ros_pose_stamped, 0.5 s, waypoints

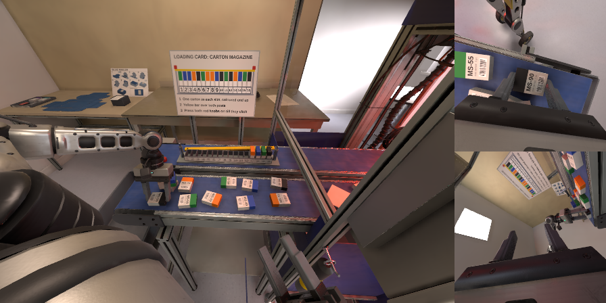R 252 43 1054, 47 84 26, -24 40 -88, 57. L 228 437 917, -28 -19 -94, -58 81 0, 59. Base. Head 36 38. Camera 110 51 1373, 64 46 -61, 59 -81 0
right_pose: {position: {x: 0.2523, y: 0.0434, z: 1.0545}, orientation: {x: -0.545, y: 0.273, z: -0.035, w: 0.792}}
right_gripper: {position: 0.0570}
left_pose: {position: {x: 0.2283, y: 0.4370, z: 0.9171}, orientation: {x: 0.300, y: -0.938, z: 0.051, w: 0.166}}
left_gripper: {position: 0.0588}
base: {forward: 0.0000, left: 0.0000, turn_left: 0.000}
head: {pan: 0.628, tilt: 0.662}

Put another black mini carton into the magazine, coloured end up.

left_pose: {position: {x: 0.2275, y: 0.4388, z: 0.9645}, orientation: {x: 0.291, y: -0.940, z: 0.051, w: 0.170}}
left_gripper: {position: 0.0525}
base: {forward: -0.0002, left: 0.0000, turn_left: 0.000}
head: {pan: 0.626, tilt: 0.662}
